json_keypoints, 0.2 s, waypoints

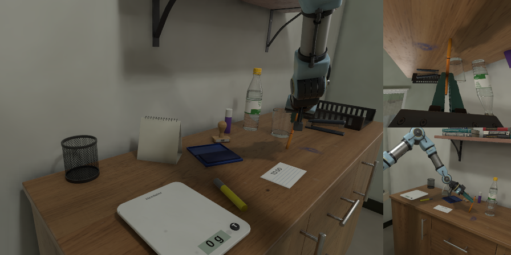R 428 -744 109, 4 -81 -59, 99 -2 10, 7. Camera 439 144 324, 37 -88 -30, -91 -40 5
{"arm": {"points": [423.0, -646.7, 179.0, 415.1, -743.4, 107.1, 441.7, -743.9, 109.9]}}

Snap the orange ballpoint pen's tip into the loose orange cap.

{"arm": {"points": [426.9, -626.5, 166.3, 424.8, -731.9, 108.0, 444.8, -730.9, 108.9]}}
